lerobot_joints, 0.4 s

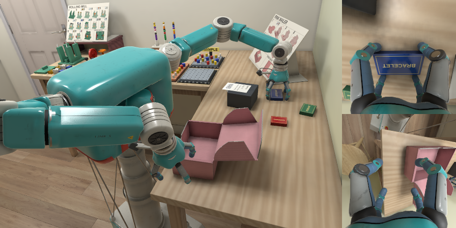R joints 114 63 -104 110 134 -58 -17, 399 -131 135, -15 37 -91, 38 88 29, 89, tips 0 -52 123, 51 0 123, 0 51 123, -51 0 123. L joints 62 95 -77 82 104 -72 -24, 414 609 12, 0 0 -100, -92 38 0, 99, tips 0 57 124, 55 0 124, 0 -55 124, -56 0 124. Torso joints 380. Base. Camera 750 -488 609, -59 61 -52, 76 64 -11
{"right_j1.pos": 114.5, "right_j2.pos": 62.9, "right_j3.pos": -103.7, "right_j4.pos": 110.4, "right_j5.pos": 134.4, "right_j6.pos": -57.9, "right_j7.pos": -16.7, "right_grip.pos": 71, "right_thumb_x.pos": 0.0, "right_thumb_y.pos": -51.6, "right_thumb_z.pos": 123.5, "right_index_x.pos": 51.1, "right_index_y.pos": 0.0, "right_index_z.pos": 123.4, "right_middle_x.pos": 0.0, "right_middle_y.pos": 51.3, "right_middle_z.pos": 123.1, "right_ring_x.pos": -51.2, "right_ring_y.pos": 0.0, "right_ring_z.pos": 123.2, "left_j1.pos": 62.4, "left_j2.pos": 95.2, "left_j3.pos": -76.7, "left_j4.pos": 81.6, "left_j5.pos": 104.4, "left_j6.pos": -72.3, "left_j7.pos": -23.7, "left_grip.pos": 79, "left_thumb_x.pos": 0.0, "left_thumb_y.pos": 57.1, "left_thumb_z.pos": 123.5, "left_index_x.pos": 55.0, "left_index_y.pos": 0.0, "left_index_z.pos": 123.7, "left_middle_x.pos": 0.0, "left_middle_y.pos": -55.5, "left_middle_z.pos": 123.8, "left_ring_x.pos": -55.8, "left_ring_y.pos": 0.0, "left_ring_z.pos": 123.7, "t1.pos": 380.2, "forward.pos": 0.0, "left.pos": 0.0, "turn_left.pos": 0.0}

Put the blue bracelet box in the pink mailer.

{"right_j1.pos": 114.5, "right_j2.pos": 62.9, "right_j3.pos": -103.6, "right_j4.pos": 110.3, "right_j5.pos": 134.5, "right_j6.pos": -57.9, "right_j7.pos": -16.7, "right_grip.pos": 71, "right_thumb_x.pos": 0.0, "right_thumb_y.pos": -51.8, "right_thumb_z.pos": 123.4, "right_index_x.pos": 52.2, "right_index_y.pos": 0.0, "right_index_z.pos": 123.3, "right_middle_x.pos": 0.0, "right_middle_y.pos": 51.4, "right_middle_z.pos": 122.9, "right_ring_x.pos": -51.5, "right_ring_y.pos": 0.0, "right_ring_z.pos": 123.2, "left_j1.pos": 62.6, "left_j2.pos": 95.1, "left_j3.pos": -76.6, "left_j4.pos": 81.6, "left_j5.pos": 104.4, "left_j6.pos": -72.6, "left_j7.pos": -23.6, "left_grip.pos": 72, "left_thumb_x.pos": 0.0, "left_thumb_y.pos": 50.8, "left_thumb_z.pos": 123.4, "left_index_x.pos": 53.0, "left_index_y.pos": 0.0, "left_index_z.pos": 122.7, "left_middle_x.pos": 0.0, "left_middle_y.pos": -52.5, "left_middle_z.pos": 123.2, "left_ring_x.pos": -52.1, "left_ring_y.pos": 0.0, "left_ring_z.pos": 123.5, "t1.pos": 380.0, "forward.pos": -0.1, "left.pos": 0.0, "turn_left.pos": 0.0}
